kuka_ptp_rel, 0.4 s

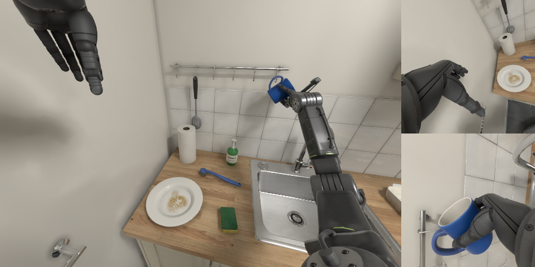R joints 34 62 19 73 29 -50 139, 530 -750 482, 95 -20 23, -2 -79 -61, 71, tips 12 -7 104, 17 77 105, 3 77 105, -11 77 102, -23 74 92. L joints 165 6 -116 79 -49 81 -120, 410 -40 619, 0 0 -100, -100 0 0, 81, tips 13 10 103, 18 -89 104, 3 -90 105, -11 -90 102, -24 -88 86. Torso joints 878. Camera 130 -51 663, 74 -45 -50, -52 -85 0

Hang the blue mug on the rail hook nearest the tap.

R: PTP_REL {A1 9.83, A2 -0.74, A3 -6.85, A4 -9.01, A5 0.66, A6 3.63, A7 -4.33}
R: GRIP(56.1)
L: PTP_REL {A1 0.06, A2 0.04, A3 0.02, A4 0.07, A5 0.01, A6 0.01, A7 0.03}
